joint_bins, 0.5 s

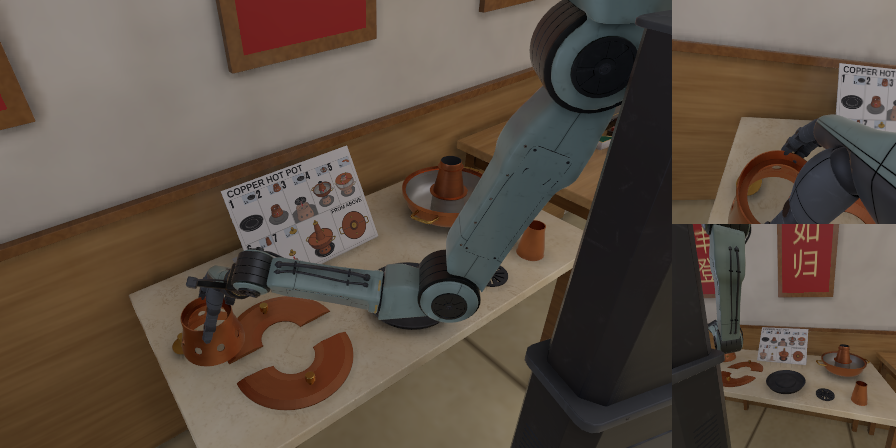R joints -64 14 84 -29 -62 84, 427 537 161, 5 46 -89, 100 -10 1, 106, tips 19 -7 149, 31 118 150, 8 118 150, -14 52 67. Torso joints 740. Base. Camera -385 458 911, 79 -22 -57, -31 -95 -6

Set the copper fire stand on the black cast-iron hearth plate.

128 128 127 128 128 128 201 128 127 128 128 128 128 128 128 128 128 128 128 128 84 128 128
